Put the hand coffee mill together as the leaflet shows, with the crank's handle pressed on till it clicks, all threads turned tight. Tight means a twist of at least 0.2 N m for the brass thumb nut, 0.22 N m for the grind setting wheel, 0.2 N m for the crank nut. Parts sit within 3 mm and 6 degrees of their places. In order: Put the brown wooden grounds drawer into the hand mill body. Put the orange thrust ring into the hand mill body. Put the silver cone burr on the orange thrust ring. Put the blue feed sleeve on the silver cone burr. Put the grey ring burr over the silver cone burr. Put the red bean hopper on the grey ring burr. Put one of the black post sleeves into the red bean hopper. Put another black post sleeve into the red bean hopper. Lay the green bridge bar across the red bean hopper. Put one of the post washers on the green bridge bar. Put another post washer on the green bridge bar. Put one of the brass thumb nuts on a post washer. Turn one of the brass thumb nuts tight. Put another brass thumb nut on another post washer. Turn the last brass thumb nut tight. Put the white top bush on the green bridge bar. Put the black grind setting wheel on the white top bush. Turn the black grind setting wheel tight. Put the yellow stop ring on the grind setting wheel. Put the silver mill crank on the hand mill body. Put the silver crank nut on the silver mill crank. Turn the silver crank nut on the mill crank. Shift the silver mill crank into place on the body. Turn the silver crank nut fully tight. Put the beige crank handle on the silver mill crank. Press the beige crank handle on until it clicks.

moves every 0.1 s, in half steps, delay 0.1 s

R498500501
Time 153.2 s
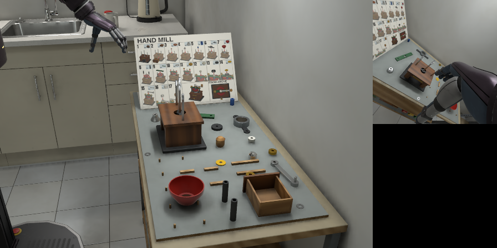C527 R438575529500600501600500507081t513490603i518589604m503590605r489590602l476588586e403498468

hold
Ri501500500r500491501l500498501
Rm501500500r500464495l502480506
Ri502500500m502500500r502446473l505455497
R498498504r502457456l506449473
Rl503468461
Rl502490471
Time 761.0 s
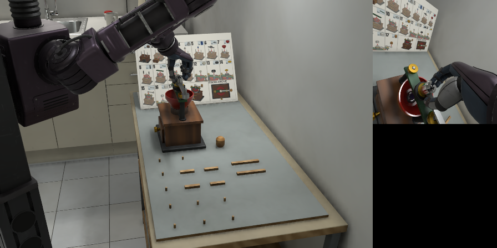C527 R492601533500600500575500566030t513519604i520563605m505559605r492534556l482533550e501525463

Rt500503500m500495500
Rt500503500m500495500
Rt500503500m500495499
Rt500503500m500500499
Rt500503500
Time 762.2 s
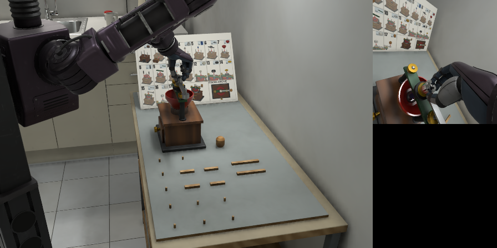C527 R492601533500600500577500564016t513528603i520561605m505552604r492534553l482533548e501525464

R497498502500544500500t502517493i499491497m500494497r500500498l500500498
R497498502500546500500t504519492i499490498m500493498r500500498l500500498e481488540
R498498501500544500500t505522490i499489497m500493497r500500498l500500498e471476542
R498498501500544497500t506522490m499492497r500500498e462468543
R500496503500544497500t507524489i498486496m499492497r500500498l500501498e459468543
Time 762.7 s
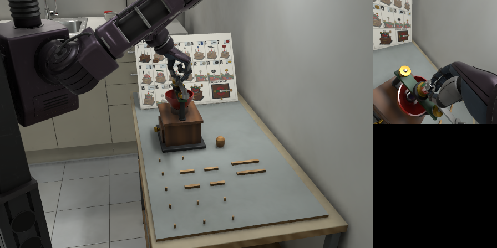C527 R492601533499600500594501533010t510531602i520559604m505546602r492534550l482533545e497523472

R501496504499546498500i498485496m500497500r500501498e458470544
R502496506500546500500t507521490m500495498e458472541
R502496506502536499500t508522490i498485496l500501499
R501496504502520499500t509523490m500495498r500501499
R501498504t510524489i498486496m500495498
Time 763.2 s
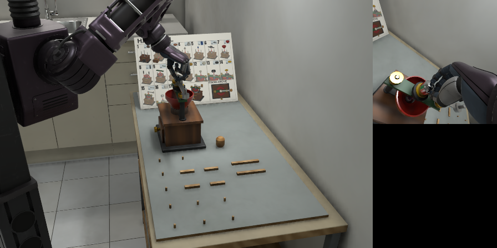C527 R492601532500600500600500500003t508533602i520557604m505541601r492534548l482535543e488517482

Rt511524489i498485496
Rt510524488m499494497r499501499
R498500504m499493497
R499500506500500500500t509524488i499486495
R499500506t509524488i499485495
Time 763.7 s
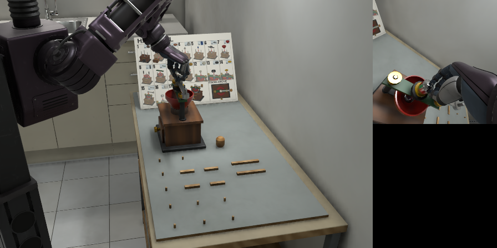C527 R492601532500600500600500499000t511535603i519555605m505541602r491536547l482535542e488517482

R500500507m500493496
Rt508521491i498487496m500494497
Rt503509497i499495499m500497499
Rt499500500i500501500m499500500
Rt500498500i500503500m499503500
Rt501496499i500504500m499505500
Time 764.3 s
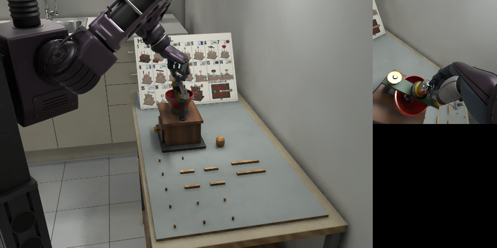C527 R492601532500600500600500499003t510533603i519556605m506541603r491536547l482535542e488517482

Rt502486500i500512500m500516501r500500502l500499503
Rt504483500i500512500m500516502r500499503
Rt505483501i500506500m500513502r500498506l500498505
Rt502494501i500497500l500499503
Rt500500501i500493500m500503501r500500503
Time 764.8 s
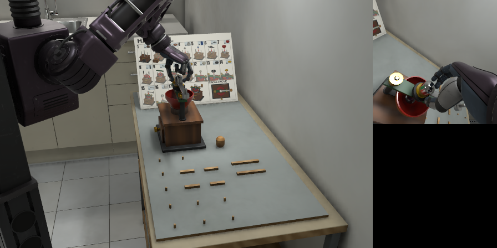C527 R492601533500600500600500499035t513516604i519568605m505558604r491535550l482533546e488517482

Rt499503500r500500502l501500501
Rl501500502
Rr500500502
Rt500501500
Rl500500501
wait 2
R500498503500504500500
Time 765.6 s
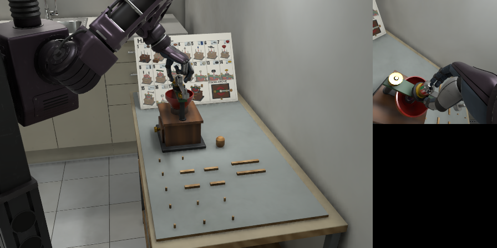C527 R492601532500600500600500499032t513517604i519562605m505561605r491534555l482533550e488517482

R501496504500490500500
R501498504500448500500
R497498502500408500500
R494500499500390500500e574546400
R496500498500402500500e581572400
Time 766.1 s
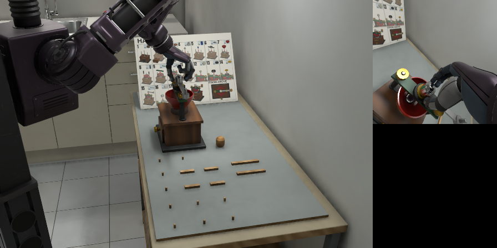C527 R492601533500600500593500536032t513517604i519562605m505561605r491534555l482533550e491517476

R500500500500442500500
hold
Ri501499500
hold
R499500498t500503500i500501500m500496500
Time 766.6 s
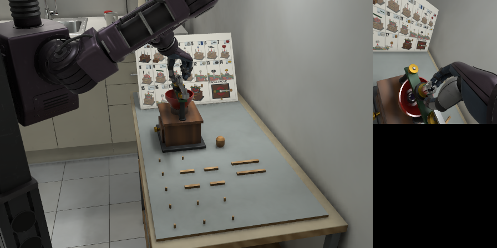C527 R492600534500600500575500566032t513517604i520562605m505561605r491534555l482533550e502526464

Rt500504500m500495500
Rm500495500
Rt500503500m500495500
Rt500503500m500495500
Rt500503500m500495500
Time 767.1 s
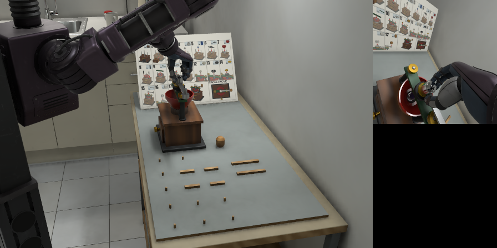C527 R492601533500600500575500566025t513521604i520563605m505555606r491534555l482533550e502526463

Rt500503500m500500499
Rt500503500m500501499
Rt500503500
Rt500499500i500499500m500499500
Rt500507498i500495499m500494498r500500499l501500499
Rt501514496i499492499m500491497r500500497l501500498
Rt501516494i499491498m500491496
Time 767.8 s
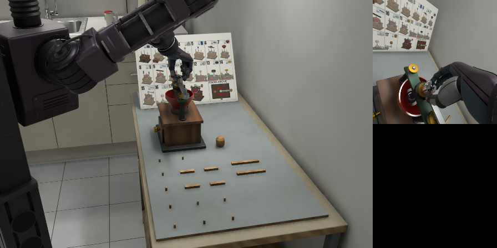C527 R492601533500600500575500566020t513526604i520562605m505554605r491534555l482533550e502526463

Rt502516494i499491498m500492497l501500498
Rt502518493i499490498m500493497r500500498l501500498
R497498502502512499500t502520491i499488497m500493497r500500498
R497498502502528499500t503522489i499486496m500492496r500500498l500500498
R497498502500540500500t503522490m500493497r500500498l500500498
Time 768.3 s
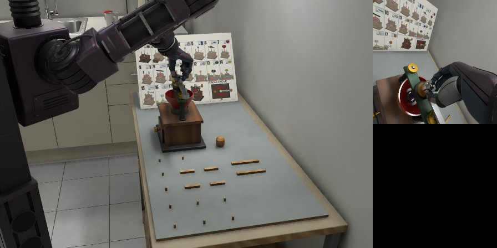C527 R493601533500600500577500564013t513529603i520561605m505549603r492534551l483533547e502526464

R498498504500544500500t503523490i498484496m500491497r500500498
R498498504500546500500t504523490r500501498l500501498e475480542
R498496504500546500500t506524489i498483496m500495499r500501498e468472544
R498496504500546500500e459464546
R498496504502544499500t508525489i497482495r500501499l500501499e459468543
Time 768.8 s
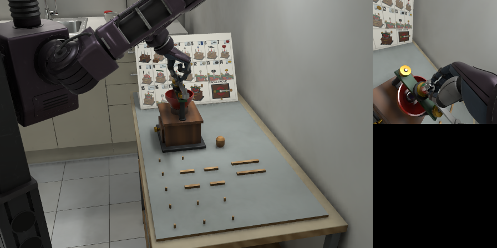C527 R492601533499600500594501534007t510531602i521559605m505543602r492535549l482534544e497523473

R499498506500544497500e455468544
R501496504499544498500m499493497r500501499e460476540
R502496506500532500500t509523489l500501500
hold
R501498504502504499500t510524488i498484494m500493496
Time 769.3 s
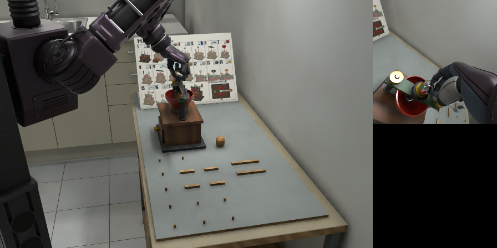C527 R492601532500600500600500501003t509533603i520556605m504541602r492536547l482535543e488517482

Rt510525488i499485495
hold
R498500504500500500500
Ri498485495m500493496
Rt505524488i498486496
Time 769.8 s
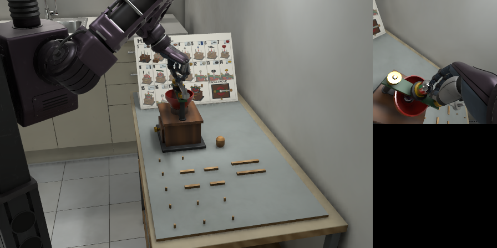C527 R492601532500600500600500499000t511535603i520554605m504540602r492536547l482535543e488517482

hold
Rm499490495
Ri499489496
hold
Rt502508495i499492497m501496497r500500501l500499501
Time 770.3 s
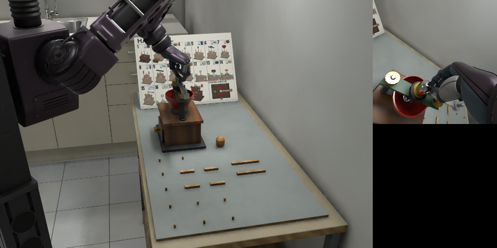C527 R493601531500600500600500498000t513545599i519550604m504540602r492536547l482535543e488517482

Rt500488504i500501499m500510503l501499503
Rt499472507i501509501m500520505r500499504l500499504
Rt498467507i501511501m501525506r500498507l501498505
Rt498464507m501522505
Rt500462507i500504500
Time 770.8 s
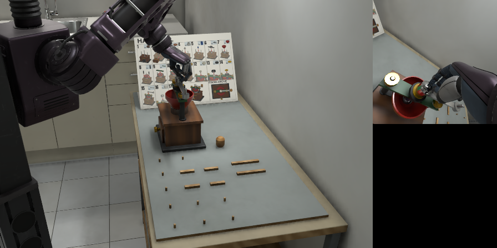C527 R493601531500600500600500498000t513544597i520558605m504550603r492535551l482534547e488517481

Rt503461506r500500502l500500501
Rt503485502l500500501
Rt501504500
Rt499511500
Rt499510500
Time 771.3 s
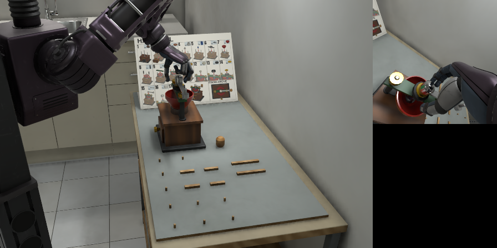C527 R492601533500600500600500499042t513507605i520562605m505562605r492534556l482533550e488517482

hold
hold
hold
hold
R499498506500484500500t500499500i500501500m500501500
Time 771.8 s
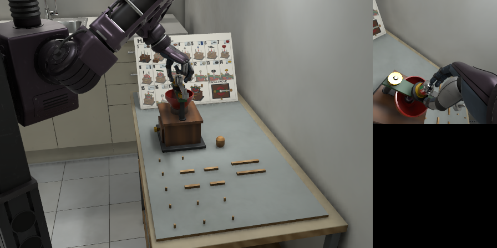C527 R492601532500600500600500499032t513517605i520562605m505562605r492534556l482533550e488517482

R500496510500466500500
R498496511500446500500
R497498509500436500500
R497500509500430500500e543524446
R497500509500432500500e556546437
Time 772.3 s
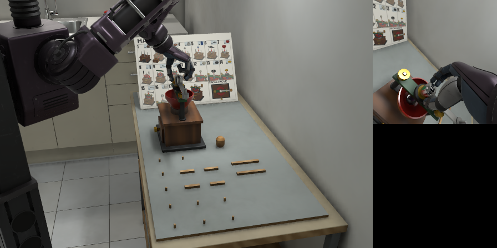C527 R492600534500600500594500534034t512516605i520563605m505563605r492534556l482533550e492517476

R497500507500442500500e555554442
R499500506500458500500e540546455
R498498504500476500500
hold
hold
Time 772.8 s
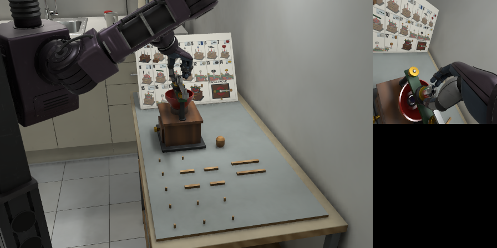C527 R492600536500600499575500567034t512516605i520563605m505563605r492534556l482533550e502527465

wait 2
R497500500
R494500499t500505500i500495500m500495500
hold
Rt500505500i500495500m500495500
Rt500505500i500495500m500495500
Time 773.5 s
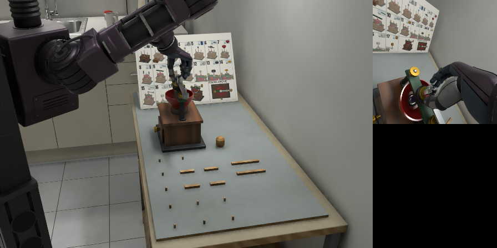C527 R492600536500600500575500566027t513519605i520559605m505559605r492534556l482533550e502527465

Rt500500499i500495500m500495500
Rt500499500i500495500m500499500
Rt500506499i499498500m500498499
Rt501517496i499495498m500494497r500500498l500501499
Rt502522493i498493497m500491496l501500498
Rt502520494i499492497r500500497l501500498
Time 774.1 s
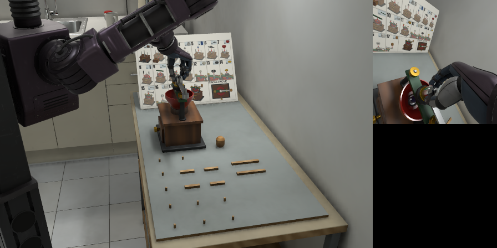C527 R492601536500600500575500566021t513522605i520555606m505556605r492534555l482533550e502527465

Ri499491497m499490496l501500498
Rr500500498l500500498
Rt501519494m499491497r500500498l500500498
hold
Rr500500498l500500498
hold
R497500500500510500500r500500498l500501498
R500498500502524499500
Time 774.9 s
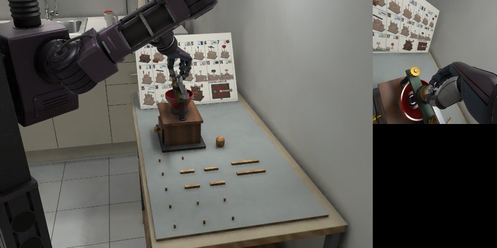C527 R492601536500600500575500566019t513523604i520554605m505555605r492534550l482533545e502527466

R500498500500538500500
R500500500500544500500m500490496r499501499l500501499e484488536
R500500500500544500500t503522493i498491498m500489496e470476545
R500498500499544498500t505523492i498490497m500488495e465468544
R500498500499544498500t507525491i498489497m500487495r500501499e460466545
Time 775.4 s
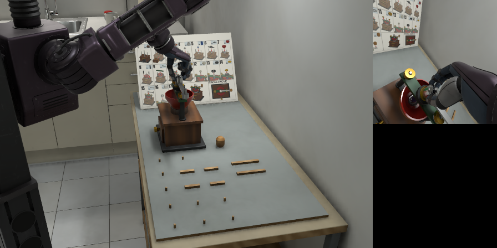C527 R492601536499600500590500543019t510523604i521553605m505555605r491534548l482535543e499525472

R502498499499546498500t508526490i498489496e459470543
R500498497500546500500t510527490m499486494r500501499e456470542
R499498498500546500500r500501499
R500498497500536500500t513527490i497491497
R498498497500520500500
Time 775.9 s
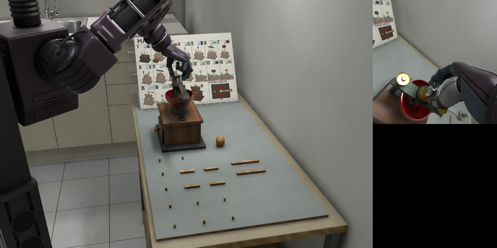C527 R492601536500600500600500508017t505524604i521551605m506555605r492535547l482535543e489518482

R498498497t516527490
hold
R499498498500500500500t517527489i497490496
hold
hold
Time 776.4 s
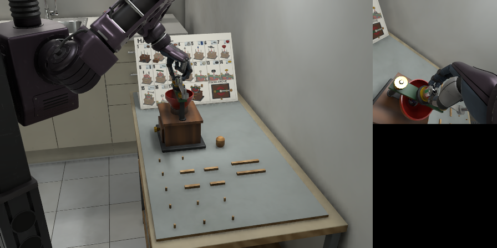C527 R492601536500600500600500500017t506523604i521552605m505555605r492536547l482535543e488518484

Rt517528489
hold
Rt511517495i498493498m499491497
Rt501503500i500499500m500498500
Rt499499500i500502500m500502500
